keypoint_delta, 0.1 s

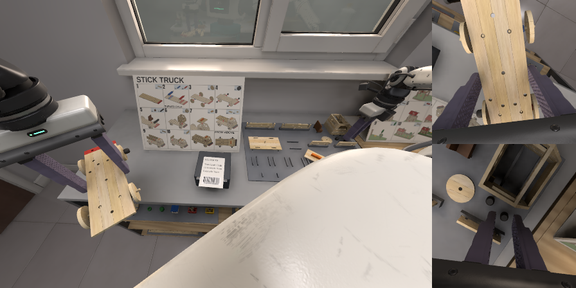R 596 459 448, -1 100 0, 94 1 35, 26. L -245 284 156, 1 100 0, -84 1 -54, 72. Base. Head -33 49. Camera 500, 0 75 66, 100 0 0

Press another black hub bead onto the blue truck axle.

R500511500 L500500500509499506492499495 B500500500
